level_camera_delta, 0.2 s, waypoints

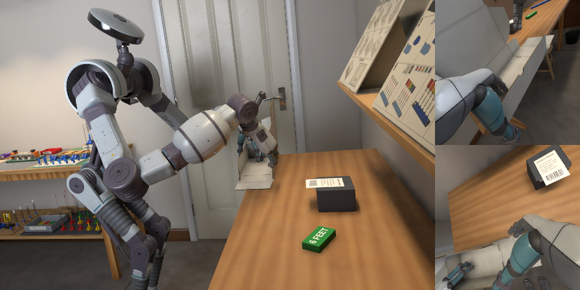R 124 345 1331, -9 49 87, 56 75 -36, 119, tips 21 -14 152, 30 130 153, 6 131 154. L 97 468 1666, -9 100 -1, -68 -6 73, 99, tips 21 2 153, 30 -118 155, 5 -119 154. Base. Camera 495, -3 23 97, 99 13 0

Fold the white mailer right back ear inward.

R514499500510516509500t500500500i500500500m500500500 L501514501503500506509t500500500i500500500m498481499 B500500500
